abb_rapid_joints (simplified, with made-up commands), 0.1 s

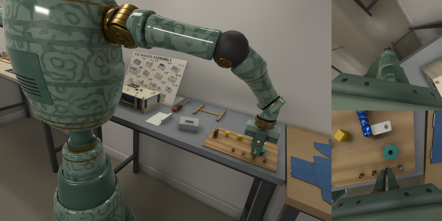R joints 48 88 -88 66 125 -59 -13, 259 -688 897, 0 -1 -100, 1 -100 1, 9. L joints 99 98 -113 138 104 -94 108, 254 388 1023, 0 0 -100, 61 -79 0, 38. Torso joints 428. Base. Camera -461 -666 1332, 80 43 -42, 50 -86 7
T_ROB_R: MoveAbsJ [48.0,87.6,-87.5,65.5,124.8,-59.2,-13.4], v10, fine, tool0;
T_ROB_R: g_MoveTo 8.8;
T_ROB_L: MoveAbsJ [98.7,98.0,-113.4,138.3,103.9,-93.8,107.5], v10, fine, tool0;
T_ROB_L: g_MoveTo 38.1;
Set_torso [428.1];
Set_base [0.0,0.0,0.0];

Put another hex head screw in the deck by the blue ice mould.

T_ROB_R: MoveAbsJ [48.2,88.2,-87.3,66.3,124.5,-59.7,-12.9], v40, fine, tool0;
T_ROB_R: g_MoveTo 0.4;
T_ROB_L: MoveAbsJ [98.7,98.0,-113.3,138.4,104.0,-94.0,107.6], v10, fine, tool0;
